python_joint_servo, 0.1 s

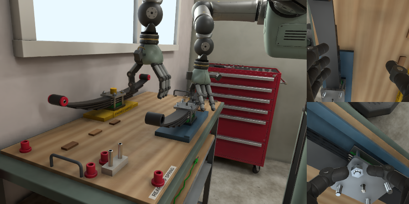R joints 92 -1 -108 111 -72 -7 71, 348 63 102, 3 2 -100, -65 76 -1, 25, tips 0 -22 128, 23 99 133, 0 20 131, -23 99 132. L joints 116 58 -123 118 -74 7 -33, 456 319 190, -1 1 -100, 100 0 -1, 93, tips 0 56 145, 23 -54 147, 0 -54 147, -23 -54 147. Torso joints 803. Base. Camera 150 967 343, 39 -89 -26, -91 -41 5
right.servo_j([1.605, -0.017, -1.882, 1.944, -1.260, -0.122, 1.238])
right.gripper.move(0.025)
right.move_thumb(0.000, -0.022, 0.128)
right.move_index(0.023, 0.099, 0.133)
right.move_middle(0.000, 0.020, 0.131)
right.move_ring(-0.023, 0.099, 0.132)
left.servo_j([2.029, 1.004, -2.155, 2.057, -1.299, 0.123, -0.575])
left.gripper.move(0.093)
left.move_thumb(0.000, 0.056, 0.145)
left.move_index(0.023, -0.054, 0.147)
left.move_middle(0.000, -0.054, 0.147)
left.move_ring(-0.023, -0.054, 0.147)
torso.move(0.803)
base.move(0.000, 0.000, 0.000)

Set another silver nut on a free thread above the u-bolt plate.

right.move_thumb(0.000, -0.022, 0.129)
right.move_index(0.023, 0.102, 0.130)
right.move_middle(0.000, 0.021, 0.130)
right.move_ring(-0.023, 0.102, 0.129)
left.move_thumb(0.000, 0.057, 0.145)
